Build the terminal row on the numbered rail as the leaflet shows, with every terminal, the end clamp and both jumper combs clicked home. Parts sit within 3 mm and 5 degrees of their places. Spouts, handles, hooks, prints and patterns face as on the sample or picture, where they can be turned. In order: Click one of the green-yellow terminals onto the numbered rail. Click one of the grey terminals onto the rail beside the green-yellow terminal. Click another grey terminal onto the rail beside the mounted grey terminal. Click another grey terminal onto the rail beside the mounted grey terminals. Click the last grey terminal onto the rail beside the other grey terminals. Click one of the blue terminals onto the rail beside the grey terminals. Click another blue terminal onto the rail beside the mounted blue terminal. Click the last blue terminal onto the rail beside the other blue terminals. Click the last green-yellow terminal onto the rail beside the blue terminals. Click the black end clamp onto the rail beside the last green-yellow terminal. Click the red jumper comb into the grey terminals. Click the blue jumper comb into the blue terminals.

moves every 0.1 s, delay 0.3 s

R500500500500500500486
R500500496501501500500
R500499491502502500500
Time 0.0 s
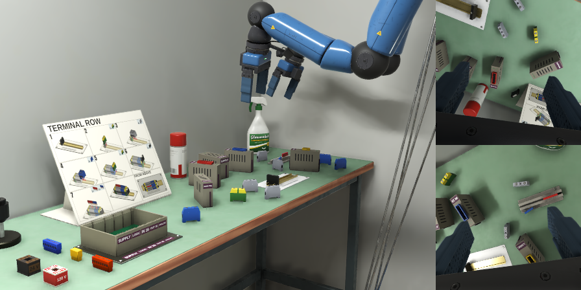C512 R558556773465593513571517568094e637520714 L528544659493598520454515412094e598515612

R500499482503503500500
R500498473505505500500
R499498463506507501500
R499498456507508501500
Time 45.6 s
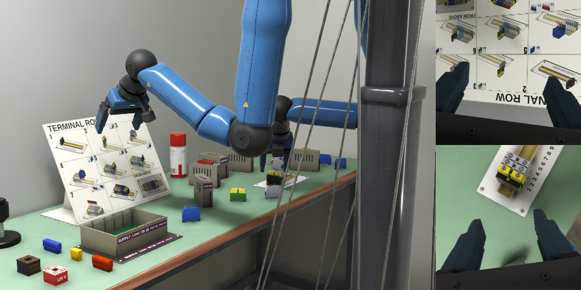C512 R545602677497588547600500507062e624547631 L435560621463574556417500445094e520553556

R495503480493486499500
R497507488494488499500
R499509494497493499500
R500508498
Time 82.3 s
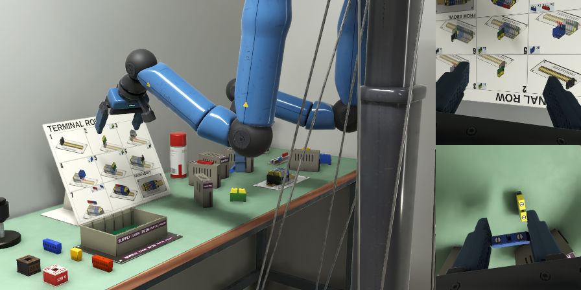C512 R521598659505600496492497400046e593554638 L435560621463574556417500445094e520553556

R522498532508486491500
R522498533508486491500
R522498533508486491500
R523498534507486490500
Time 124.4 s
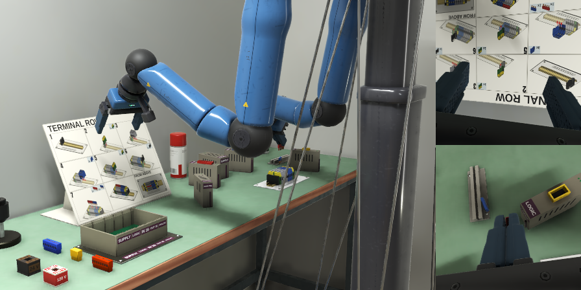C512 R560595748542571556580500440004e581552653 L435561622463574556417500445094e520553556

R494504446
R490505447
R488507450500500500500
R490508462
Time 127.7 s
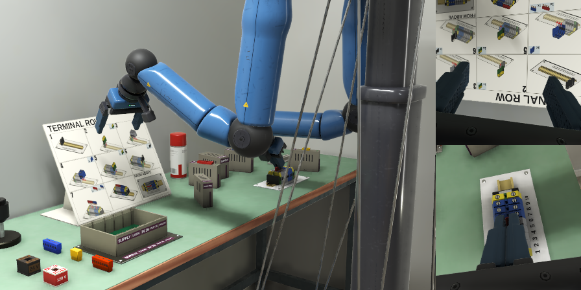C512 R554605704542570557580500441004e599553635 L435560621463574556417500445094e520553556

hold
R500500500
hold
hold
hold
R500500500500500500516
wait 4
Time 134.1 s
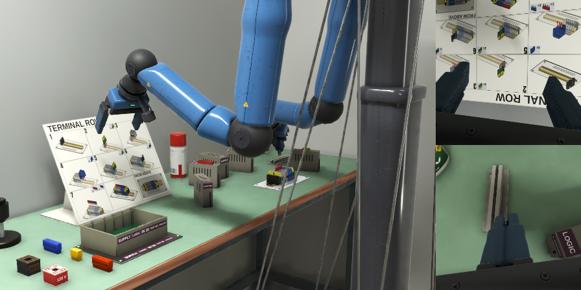C512 R559602760532571562589499455004e582552653 L435561621463574556417500445094e520553556

R500497449500505500500
R502498449500504500500
R503499448500504500500
R503500453500504500500
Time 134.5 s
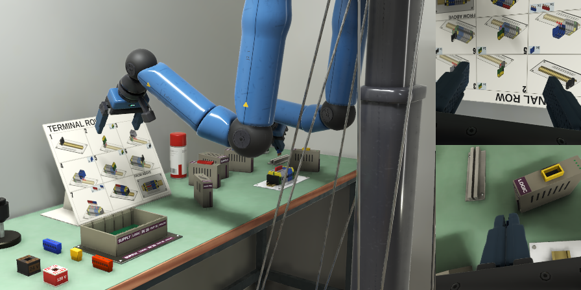C512 R558598740537571560585499448004e587553644 L435560621463574556417500445094e520553556

R503502463500504500500
R502505476500503500500
R500508489
R500508497
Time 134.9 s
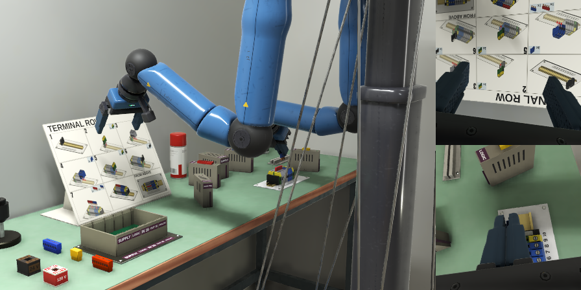C512 R558597718540571558582500443004e597553634 L435560621463574556417500445094e520553556

hold
hold
R500500500
hold
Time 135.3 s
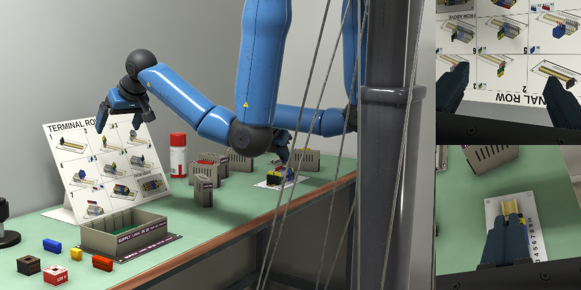C512 R559600711542571557581500441004e600553633 L435560621463574556417500445094e520553556

R500501500
R500503500
R500505500
R500505500500500501500
R500505500
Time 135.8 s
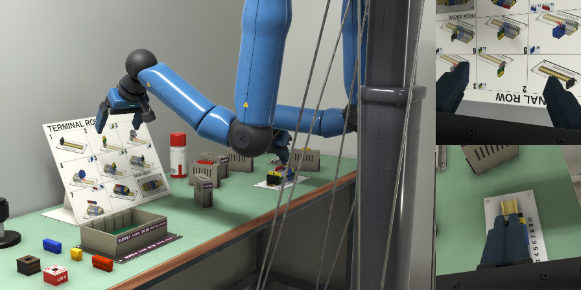C512 R559601711542571557581500441004e600553633 L435560621463574556417500445094e520553556

R500506500
R500506500
R500505500
R500505500
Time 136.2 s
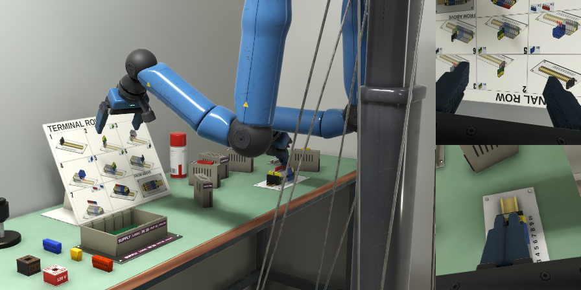C512 R559603711541571557581500441004e600553633 L435560621463574556417500445094e520553556

R500507500
R500509500
R500500501499500500500
hold
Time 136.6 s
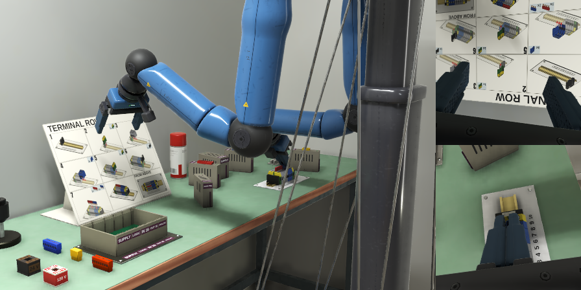C512 R559605711542571557581501441004e600553633 L435560621463574556417500445094e520553556

hold
hold
hold
hold
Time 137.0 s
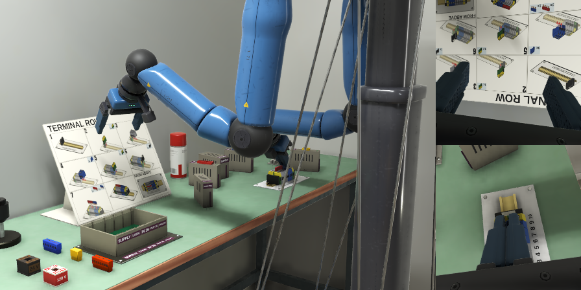C512 R559605711542571557580500441004e600553633 L435561621463574556417500445094e520553556

R500499500
R500498500
hold
hold
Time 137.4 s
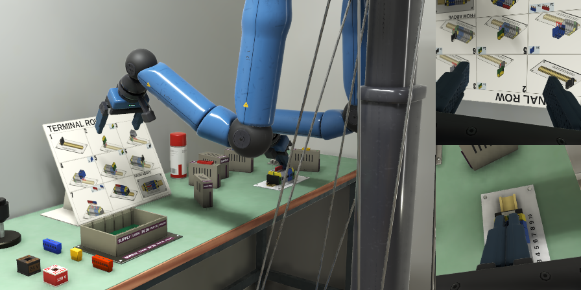C512 R559605711542571557580500441004e599553633 L435560621463574556417500445094e520553556

R500499500
hold
hold
hold
R500500500
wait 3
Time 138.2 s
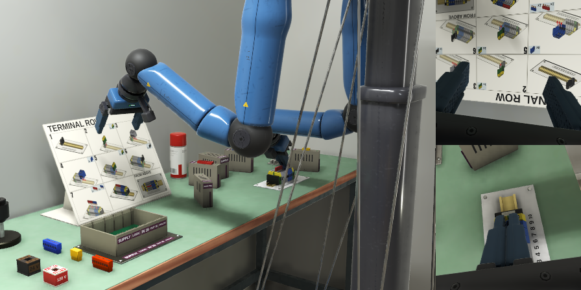C512 R559605711542571557580500441004e600553633 L435560621463574556417500445094e520553556

R500500500500500500516
hold
hold
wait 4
R500496500
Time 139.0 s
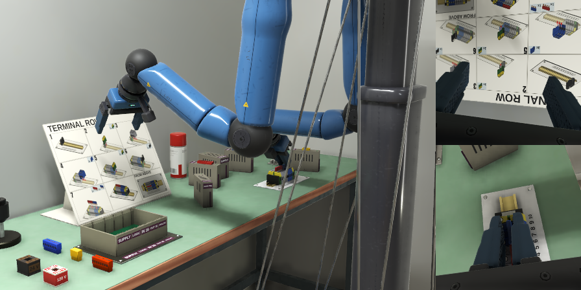C512 R559605711542571557580500441020e600553633 L435560621463574556417500445094e520553556

R500491500
R500483499
R499473497500500500540
R497466495500500500540
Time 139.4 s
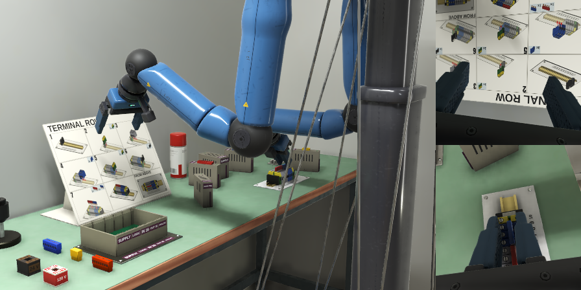C512 R559604711542571557581500441020e600553633 L435560621463574556417500445094e520553556

R495464493500500500540
R495469493500500500540
R496478495500500500540
R498488497500500500538
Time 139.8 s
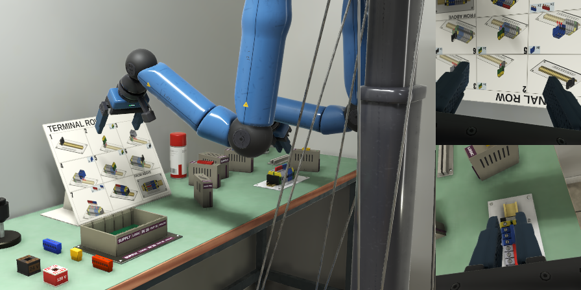C512 R558591710541571557581500441020e600553633 L435560621463574556417500445094e520553556

hold
hold
hold
hold
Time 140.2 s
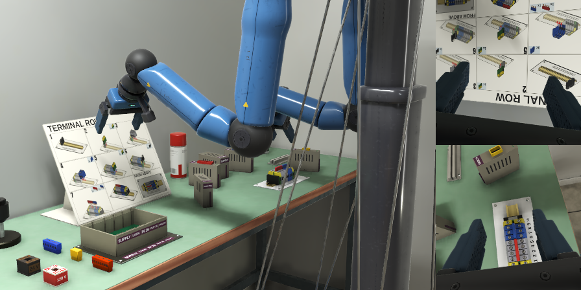C512 R556583708541571557581501441060e600553634 L435560621463574556417500445094e520553556

hold
hold
hold
hold
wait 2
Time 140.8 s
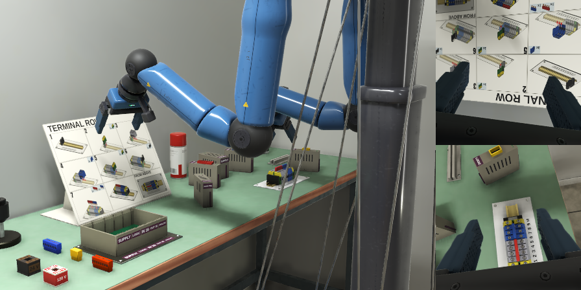C512 R556583708541571557581501441069e600553634 L435560621463574556417500445094e520553556

hold
hold
hold
hold
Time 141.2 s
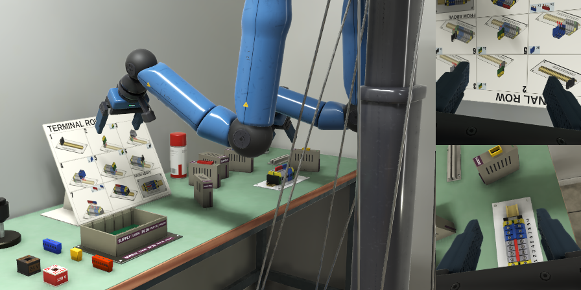C512 R556583708541571557581501441069e600553634 L435560621463574556417500445094e520553556

hold
hold
hold
hold
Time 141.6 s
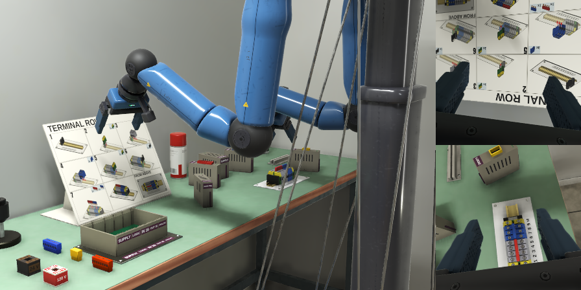C512 R556583708541571557581501441069e600553634 L435560621463574556417500445094e520553556

done
